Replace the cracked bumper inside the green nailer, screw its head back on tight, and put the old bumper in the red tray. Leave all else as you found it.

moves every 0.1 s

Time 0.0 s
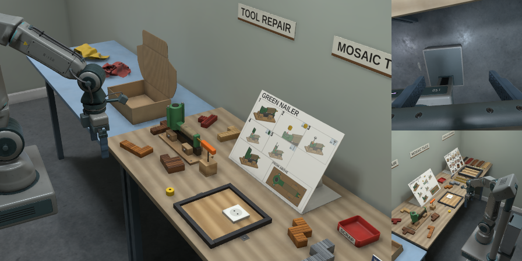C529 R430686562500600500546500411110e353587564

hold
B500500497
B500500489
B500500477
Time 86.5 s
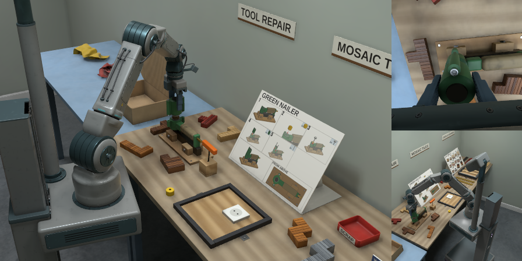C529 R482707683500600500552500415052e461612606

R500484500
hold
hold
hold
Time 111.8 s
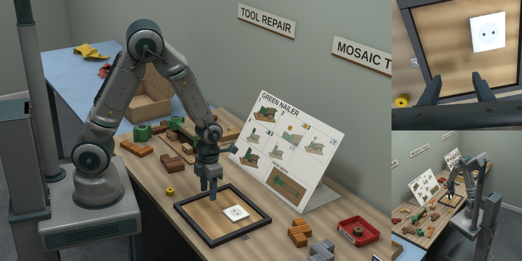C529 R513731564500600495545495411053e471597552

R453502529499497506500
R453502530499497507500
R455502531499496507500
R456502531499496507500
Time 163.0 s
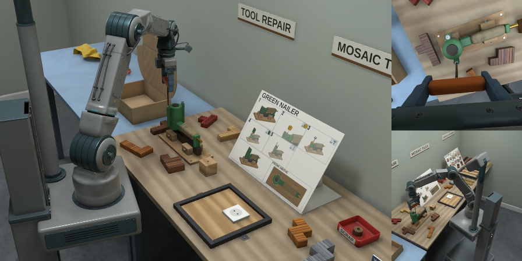C529 R475684679500600499523499403083e450602599

R500501501501556499500
R500501501501556499500
R500501501501555499500
R500501501501555499500
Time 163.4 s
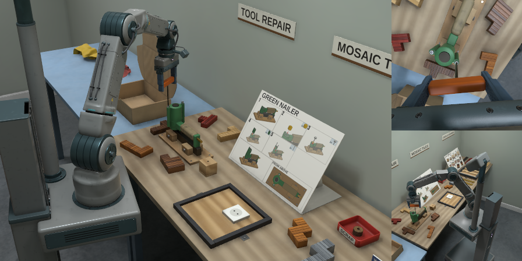C529 R475684679500600499444499417083e446602600

R500501500501555499500
R500501500501550500500
R500497500500527500500
R500493500500500500500
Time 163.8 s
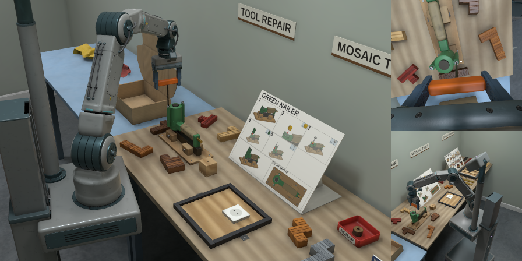C529 R475684679500600499410499457083e443602601

R500493500500473500500
R500497499500455500500
R501499500500448500500
R501500500500447501500
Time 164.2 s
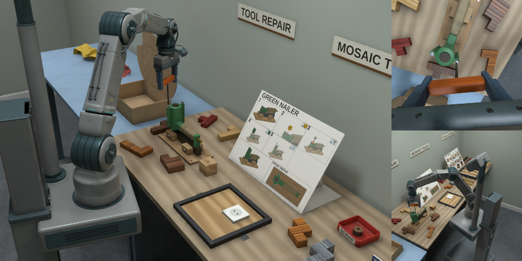C529 R475682679500600500455500411083e445602600

R501499500500447501500
R500500500500447501500
R500500500500447500500
R500500500500447500500
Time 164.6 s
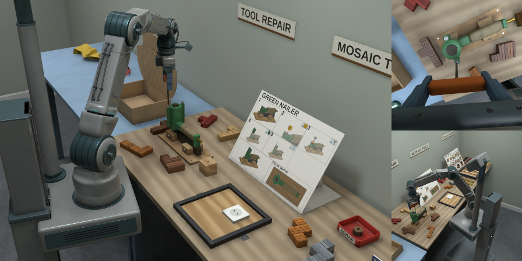C529 R475682679500600500533500406083e449602598

R500500500500447500500
R500500501500447500500
R499500501500446501500
R499500500500446501500
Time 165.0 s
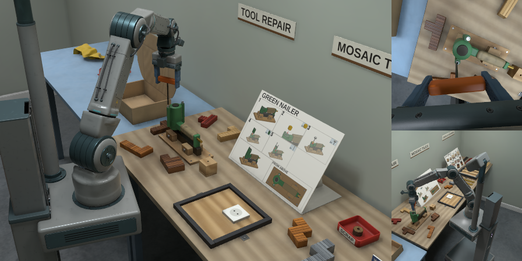C529 R475682680500600500591500458083e454602597

R500500499500447500500
R500500499500447500500
R500499500500447500500
R500499500500447500500
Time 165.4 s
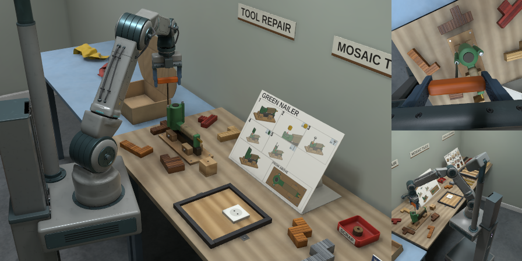C529 R475682680500600500593500536083e458603596

R499500500500446500500
R499500499500446501500
R500500499500447501500
R500500499500447500500
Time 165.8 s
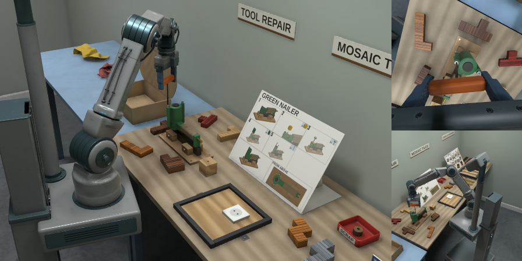C529 R475682679500600500538500592083e463604594

R500500499500446500500
R500500500500446500500
R501500500500447501500
R500500499500447501500
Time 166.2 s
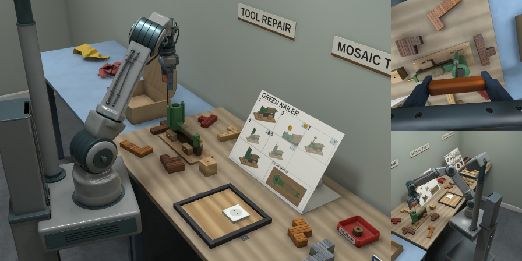C529 R475682679499600499460500591083e469607593

R500500499500447500500
R500500499501450500500
R500502499500469501500
R500505500500489500500
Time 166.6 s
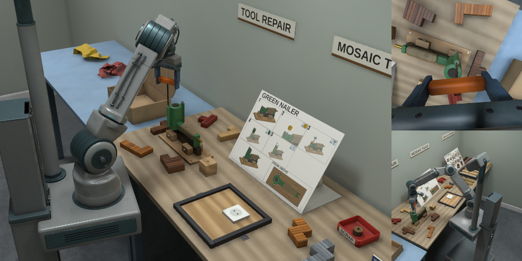C529 R475683679500600500416500555083e474609592

R500505501
R500504500500500500500
R500502499
hold
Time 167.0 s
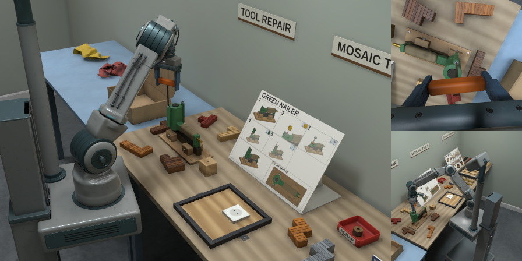C529 R475684679500600500416500554083e474609592

hold
R500502500499523500500
R500502501499546500500
R500502501500554500500
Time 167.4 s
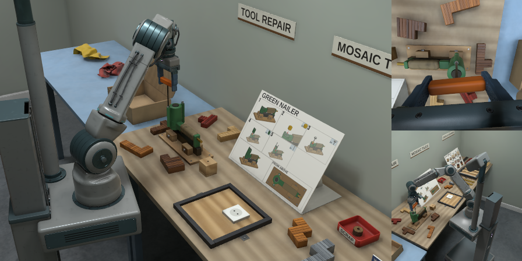C529 R475684679500600499446500584083e471608593

R500502501500555500500
R500502501500555500500
R500502501500555500500
R499502501500556499500
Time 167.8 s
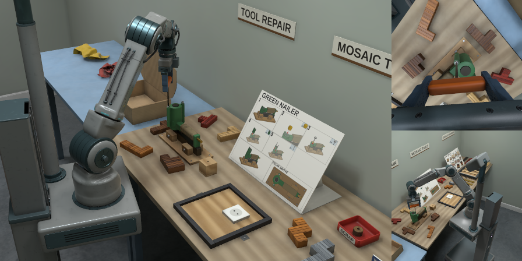C529 R475684679500600500524501597083e466606594

R499502501500556499500
R500502501500555500500
R500502501501555500500
R500502501501555500500
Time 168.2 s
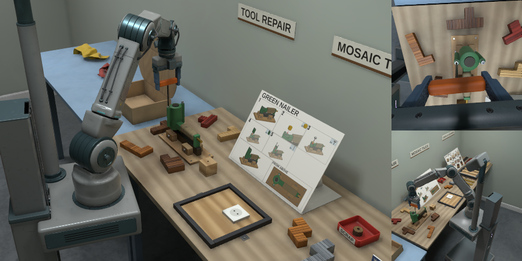C529 R475684679500600500587500549083e460604596

R500502501501556500500
R500502501501556500500
R500502501501555500500
R500502501501555499500
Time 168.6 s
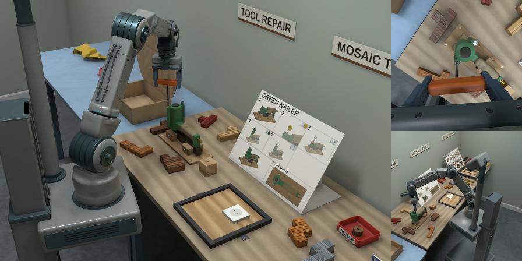C529 R475684679500600500595500469083e455603597

R500502502500555499500
R500501502501555500500
R500501501501556500500
R500501501501556499500
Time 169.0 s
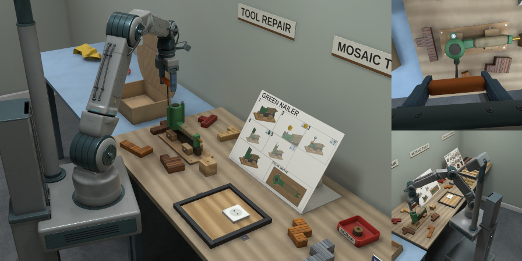C529 R475684679500600499542499409083e451603599

R500501501501555499500
R500501501501555499500
R500501501501555499500
R500501501501555499500
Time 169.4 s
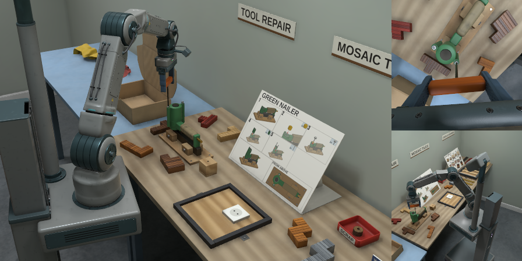C529 R475684679500600499463499407083e446602600

R500501501501555499500
R500501500501555499500
R500501500501550500500
R500497500501527500500
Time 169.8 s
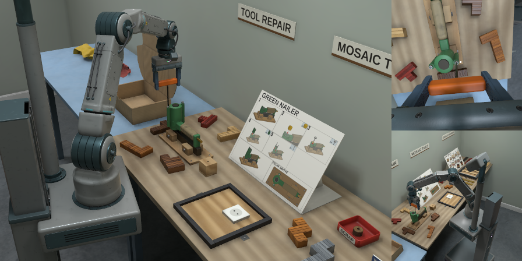C529 R475684679500600500410500457083e442602602

R500493500500500500500
R500492500500473500500
R501497499500455500500
R501500500500448500500
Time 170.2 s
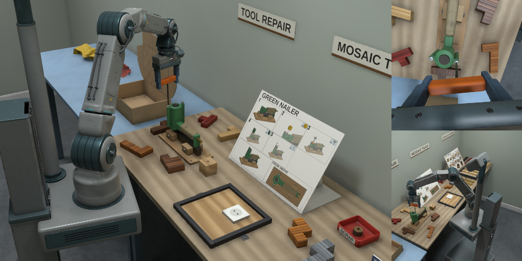C529 R475683679501600500438500422083e444602600

R500500500500447501500
R500499500500447501500
R501499500500447500500
R500500500500447500500
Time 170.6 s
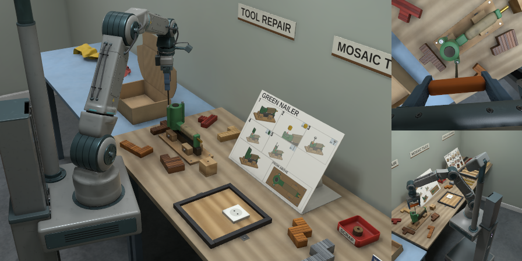C529 R475682679501600500513500401083e448602599

R499500501500447501500
R500500500500446501500
R501500500500446500500
R500500500500447500500
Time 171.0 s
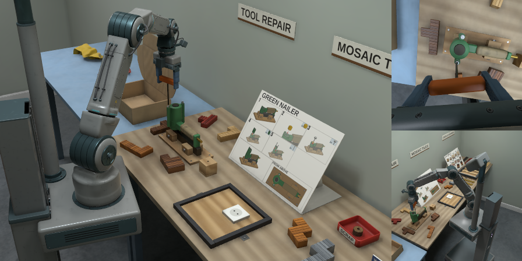C529 R475682680500600500581500441083e452602597

R499500500500447500500
R500500500500447500500
R500500500500447500500
R499500500500446501500
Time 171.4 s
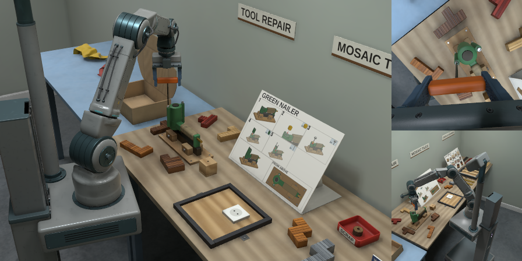C529 R475683680500600500599500517083e456603596

R499500499500446501500
R500500499500447500500
R500500499500447500500
R499500500500447500500
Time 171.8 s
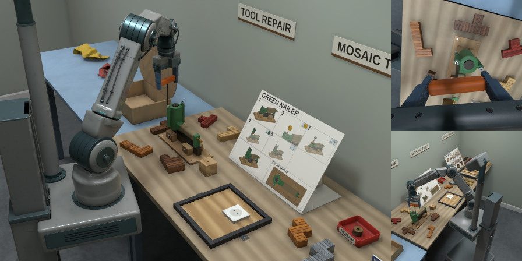C529 R475683679500600500556500583083e461604595

R500499500500447500500
R500499499500446500500
R500500499500446501500
R500500499500447501500
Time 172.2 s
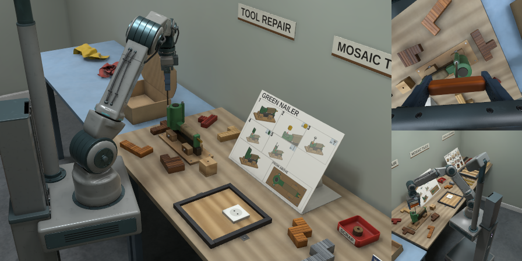C529 R474682679499600500479500598083e466606594

R500500499500447500500
R500500499500447500500
R501500499500450501500
R501502500500469501500
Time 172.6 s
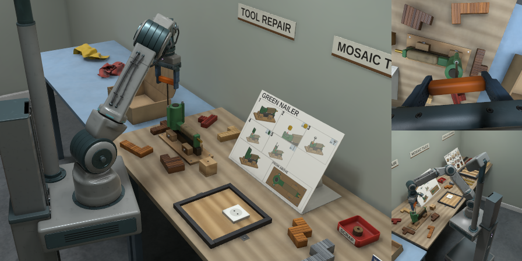C529 R475683679500600499418500558083e472608593

R500505500500489500500
R499506500
R500505500
hold
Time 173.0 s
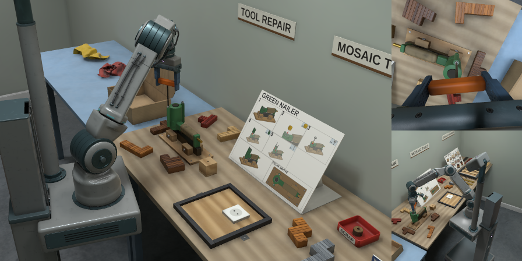C529 R475684679500600499416500554083e473609593

hold
R500502500500523500500
R500502500500545500500
R500502501500554500500
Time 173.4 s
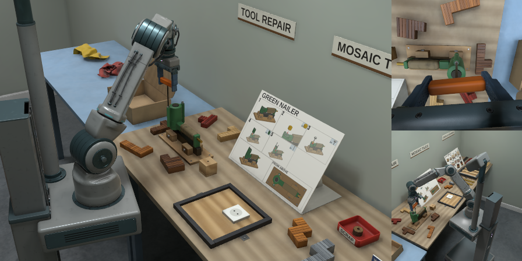C529 R475684679500600500446500584083e471608593

R500502501500555500500
R500502501500555500500
R500502501500555500500
R500502501500555500500
